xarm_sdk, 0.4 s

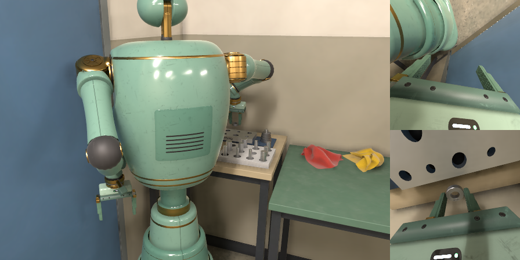R 536 -495 916, 16 -14 -98, 65 76 0, 41. L 34 205 775, 0 0 -100, 0 100 0, 110. Base. Camera -1053 256 1448, 90 -29 -31, -31 -95 0
right.set_servo_cartesian([535.6, -494.7, 916.5, -180.0, 11.9, 139.1])
right.set_gripper_position(319)
left.set_servo_cartesian([33.6, 205.4, 774.5, -180.0, -0.3, 179.9])
left.set_gripper_position(850)
base.move(0.0, 0.0, 0.0)

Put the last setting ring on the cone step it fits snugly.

right.set_servo_cartesian([455.6, -530.9, 949.0, -180.0, 11.4, 136.9])
right.set_gripper_position(242)
left.set_servo_cartesian([33.4, 205.4, 774.5, -180.0, -0.2, 179.9])
